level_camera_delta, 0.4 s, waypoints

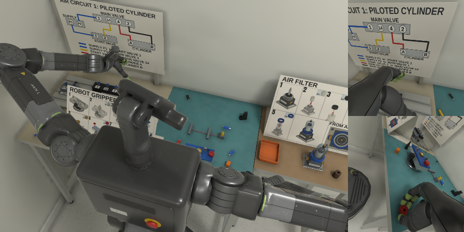R 272 1142 534, 0 100 0, -60 0 80, 18, tips 15 28 124, 24 61 125, 6 62 125, -10 40 65, -21 39 59. L -211 887 995, 57 81 13, 22 0 -98, 96, tips 15 12 123, 21 -106 124, 4 -106 125, -13 -107 122, -28 -104 102. Base. Camera 1159, 0 77 64, 100 0 0

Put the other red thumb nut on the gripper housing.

R500491500500500500484t501508498i500497499m500497498r500500495l501501496 L500500500 B500500500
